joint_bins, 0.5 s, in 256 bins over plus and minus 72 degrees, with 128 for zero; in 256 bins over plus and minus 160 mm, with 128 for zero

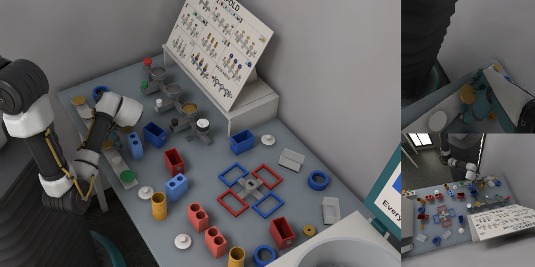R joints -11 11 117 47 -94 -68, 292 -168 15, -1 0 -100, 18 98 0, 35, tips 15 13 111, 15 81 112, 6 44 75, -10 40 66, -21 39 60. Torso joints 424. Base. Camera -556 -792 1186, 63 22 -74, 33 -94 0

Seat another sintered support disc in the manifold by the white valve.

128 128 128 128 128 128 73 128 132 124 129 124 124 128 128 128 128 128 128 128 128 128 128 128 128 128
